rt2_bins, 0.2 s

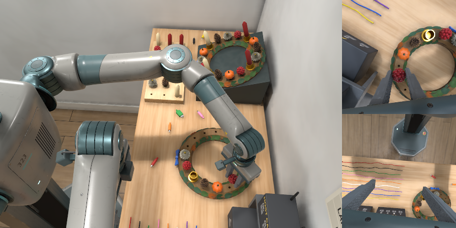R 412 -103 378, 0 0 -100, 0 100 0, 128. L 733 90 106, 0 0 -100, -68 73 0, 35. Base. Camera 578 -341 1091, -9 57 -82, 99 14 -1

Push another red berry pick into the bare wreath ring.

0 128 128 128 128 128 128 0 128 128 115 128 128 128 197 128 128 128
